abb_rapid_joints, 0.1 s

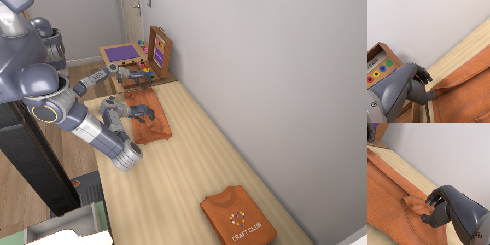R joints 25 39 -110 104 -23 -87 90, 423 15 51, 38 1 -93, 92 4 38, 30, tips 15 24 125, 21 69 125, 4 69 125, -13 70 121, -28 72 109. L joints 81 12 -55 88 61 -47 -57, 534 333 47, 48 -11 -87, -85 19 -49, 25, tips 15 -27 124, 21 -67 125, 4 -67 125, -13 -67 122, -28 -69 109. Torso joints 561. Base. Camera 198 -840 828, 35 65 -68, 90 -44 4
T_ROB_R: MoveAbsJ [24.6,39.0,-110.3,103.6,-23.3,-87.0,90.1], vmax, fine, tool0;
T_ROB_R: g_MoveTo 30.0;
T_ROB_R: Set_thumb [15.3,24.3,124.5];
T_ROB_R: Set_index [21.2,69.2,125.2];
T_ROB_R: Set_middle [4.0,69.4,125.2];
T_ROB_R: Set_ring [-12.7,69.9,121.5];
T_ROB_R: Set_little [-27.7,71.7,109.4];
T_ROB_L: MoveAbsJ [81.4,12.3,-55.2,88.2,61.0,-47.5,-57.4], vmax, fine, tool0;
T_ROB_L: g_MoveTo 25.2;
T_ROB_L: Set_thumb [15.1,-26.7,124.1];
T_ROB_L: Set_index [21.0,-66.9,125.5];
T_ROB_L: Set_middle [3.9,-67.0,125.0];
T_ROB_L: Set_ring [-12.7,-67.1,121.7];
T_ROB_L: Set_little [-27.5,-69.1,108.8];
Set_torso [561.3];
Set_base [0.0,0.0,0.0];

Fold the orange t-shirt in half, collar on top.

T_ROB_R: MoveAbsJ [24.4,40.4,-107.6,107.1,-18.5,-87.9,86.1], vmax, fine, tool0;
T_ROB_R: Set_thumb [15.3,24.4,124.5];
T_ROB_R: Set_index [21.2,69.2,125.1];
T_ROB_R: Set_middle [3.9,69.2,125.3];
T_ROB_R: Set_ring [-12.7,70.0,121.4];
T_ROB_R: Set_little [-27.4,71.5,109.7];
T_ROB_L: MoveAbsJ [82.5,14.7,-57.4,91.5,57.2,-51.1,-50.6], vmax, fine, tool0;
T_ROB_L: Set_thumb [15.2,-26.3,124.0];
T_ROB_L: Set_index [21.1,-66.8,125.5];
T_ROB_L: Set_middle [4.0,-66.2,125.1];
T_ROB_L: Set_ring [-12.6,-66.5,121.6];
T_ROB_L: Set_little [-28.1,-69.9,109.5];
Set_base [0.0,0.1,0.0];
